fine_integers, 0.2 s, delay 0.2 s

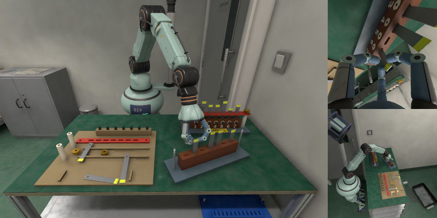R 593 278 110, 39 14 -91, 85 34 41, 18, tips 0 -15 131, 17 7 132, -16 7 132. Base. Camera 1040 156 493, -88 1 -47, 1 100 0
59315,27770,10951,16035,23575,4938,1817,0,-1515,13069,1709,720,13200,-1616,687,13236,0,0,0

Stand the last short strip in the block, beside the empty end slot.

59316,27766,10908,16036,23576,4938,1626,0,-1865,13119,1458,820,13050,-1466,887,13087,-6,-4,0
